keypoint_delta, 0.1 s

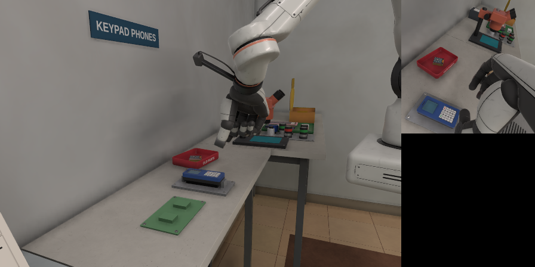R 62 187 714, -29 95 11, 38 0 93, 30, tips 23 31 156, 23 102 158, 9 62 105, -14 57 94, -31 55 85. Base. Camera 1070, 0 21 98, 100 2 0

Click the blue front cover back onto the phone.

done
